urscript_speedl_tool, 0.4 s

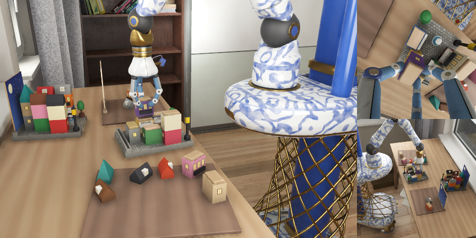R -110 318 944, 0 100 0, 37 0 -93, 32, tips 0 -35 146, 16 10 146, -16 10 146. Base. Camera 447, 0 37 93, 100 1 0

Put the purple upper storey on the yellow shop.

speedl(in_tool([0.000, -0.003, 0.016, 0.04, -0.03, -0.02]), a=5)
rq_move(223)
set_thumb([0.000, 0.000, 0.000])
set_index([0.000, 0.000, 0.000])
set_middle([0.000, 0.000, 0.000])
set_base([0.000, 0.000, 0.000])
